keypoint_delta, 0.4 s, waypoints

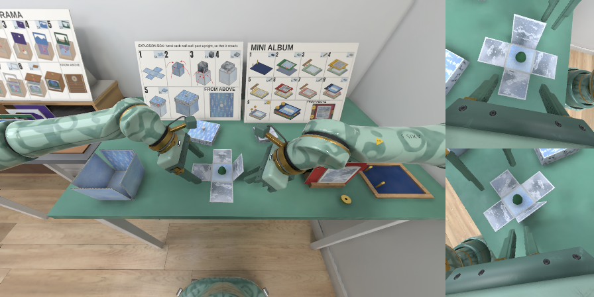R 79 366 219, -45 86 22, 43 -1 90, 17. L -75 377 259, 53 85 0, 0 0 -100, 86. Base. Head 0 49. Camera 1262, 0 75 66, 100 0 0

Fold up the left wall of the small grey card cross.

R471497473513500538525500519 L490528510492503498496503498 B500500500 E499500
